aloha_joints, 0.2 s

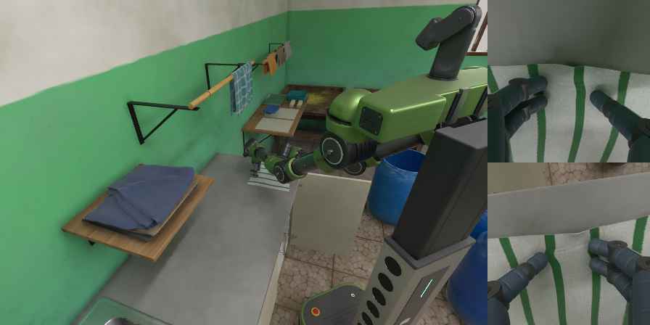R joints -38 40 49 -40 -83 -97, 620 110 927, 1 0 -100, -74 67 0, 43, tips 0 -31 145, 12 29 146, -12 29 146. L joints 7 41 48 33 -64 123, 747 248 927, 0 0 -100, 74 -67 0, 45, tips 0 32 146, 12 -31 146, -12 -30 146. Torso joints 713. Base. Camera -417 706 1838, 79 -26 -56, -34 -94 -5
[0.120, 0.717, 0.831, 0.573, -1.112, 2.141, 0.36, 0.000, 0.032, 0.146, 0.012, -0.031, 0.146, -0.012, -0.030, 0.146, -0.662, 0.705, 0.849, -0.696, -1.440, -1.692, 0.34, 0.000, -0.031, 0.145, 0.012, 0.029, 0.146, -0.012, 0.029, 0.146, 0.713, 0.000, 0.000, 0.000]

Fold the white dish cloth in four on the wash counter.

[0.122, 0.719, 0.819, 0.576, -1.107, 2.135, 0.31, 0.000, 0.025, 0.144, 0.012, -0.025, 0.145, -0.012, -0.025, 0.145, -0.662, 0.708, 0.838, -0.696, -1.435, -1.688, 0.31, 0.000, -0.025, 0.144, 0.012, 0.025, 0.146, -0.012, 0.025, 0.146, 0.713, 0.000, 0.000, 0.000]
